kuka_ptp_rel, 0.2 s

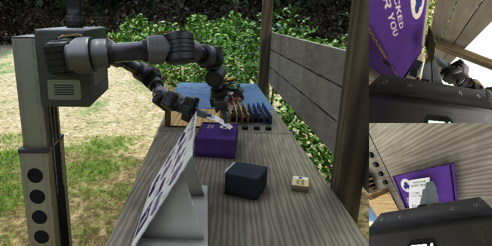R joints 96 2 -106 71 -57 1 -6, 641 30 149, 26 26 -93, -17 -94 -31, 0. L joints 52 44 -94 117 29 -32 -33, 569 100 148, 79 -58 -19, 21 -4 98, 0. Torso joints 787. Base. Camera 457 -1509 562, 1 96 -27, 100 0 1

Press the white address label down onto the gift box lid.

R: PTP_REL {A1 0.05, A2 0.08, A3 0.05, A4 0.24, A5 -0.04, A6 -0.10, A7 0.12}
L: PTP_REL {A1 -0.29, A2 -0.37, A3 0.00, A4 -0.45, A5 0.25, A6 0.19, A7 -0.26}
L: GRIP(0.0)
